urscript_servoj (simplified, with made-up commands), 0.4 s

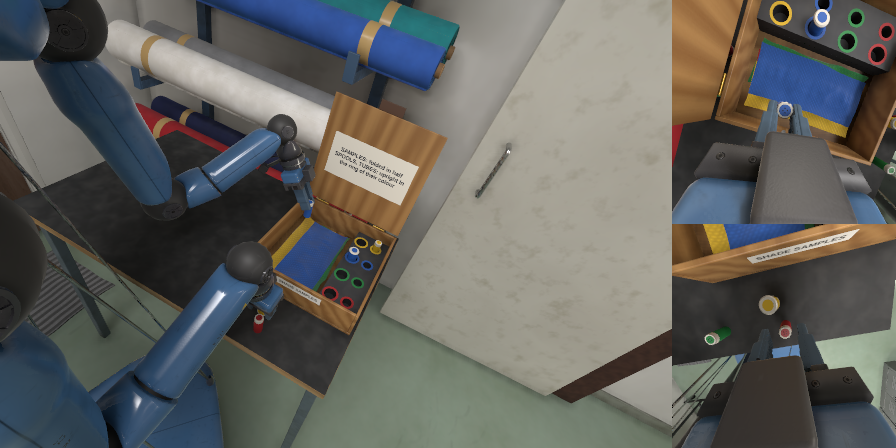R joints -39 -9 123 1 -99 -3, 343 3 97, 19 18 -97, 67 -74 0, 38. L joints 19 9 110 23 -102 -48, 530 278 152, 37 -28 -89, -61 -79 0, 21. Torso joints 715. Base. Camera 217 -378 753, 41 62 -67, 91 -35 22
right: servoj([-0.6817, -0.1572, 2.1531, 0.0158, -1.7333, -0.0520])
right: rq_move(152)
left: servoj([0.3264, 0.1599, 1.9233, 0.4033, -1.7844, -0.8401])
left: rq_move(198)
set_torso([0.715])
set_base([0.000, 0.000, 0.0000])

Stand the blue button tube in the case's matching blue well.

right: servoj([-0.6880, -0.1940, 2.1212, 0.0183, -1.6643, -0.0637])
left: servoj([0.1143, 0.2521, 1.7977, 0.3169, -1.6710, -0.6293])
left: rq_move(208)
set_base([0.000, 0.000, -0.0001])
